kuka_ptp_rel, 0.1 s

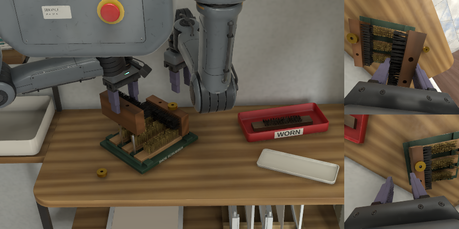R joints 3 -2 -14 93 -4 -97 -29, 438 -133 155, -1 0 -100, -73 68 1, 43. L joints 10 13 -67 106 60 -107 55, 295 20 182, 0 0 -100, -73 68 0, 55. Torso joints 605. Base. Camera -925 -237 985, 82 8 -57, 7 -100 -5

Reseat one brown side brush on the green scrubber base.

L: PTP_REL {A1 0.05, A2 -0.18, A3 0.06, A4 -0.19, A5 -0.04, A6 0.02, A7 -0.04}
L: GRIP(45.5)
